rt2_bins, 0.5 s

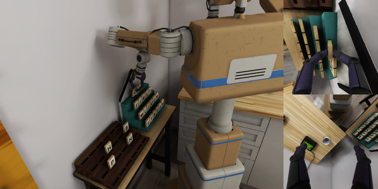R 397 -101 1304, 0 0 -100, 0 100 0, 126, tips 0 -74 146, 0 74 147. L 382 401 1045, 20 26 -95, 58 75 32, 7, tips 0 11 146, 0 -12 146. Base. Camera -705 515 1646, 85 -12 -51, -18 -98 -6

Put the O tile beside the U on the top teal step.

0 128 128 128 128 128 128 0 128 128 128 128 128 128 130 130 124 128 128 130 255 128 128 128 128 128 128 128 128 128
